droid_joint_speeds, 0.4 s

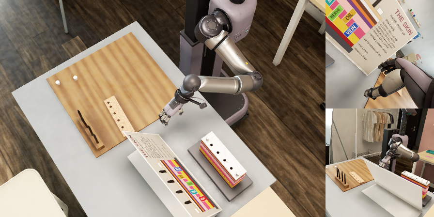R joints 69 -12 -110 131 110 -80 -21, 261 -482 139, 1 0 -100, -3 -100 0, 64, tips 13 1 105, 18 77 106, 3 77 105, -11 78 102. Torso joints 736. Base. Camera 801 -876 1576, -38 24 -90, 58 82 -2

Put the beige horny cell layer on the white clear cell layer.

[0.00, 0.68, 0.51, -0.12, 0.50, 0.03, -0.58, 0.20, 0.000, 0.000, 0.000, 0.000, 0.000, 0.000, 0.000, 0.000, 0.000, 0.000, 0.000, 0.000, 0.000, 0.000, 0.000, 0.000]
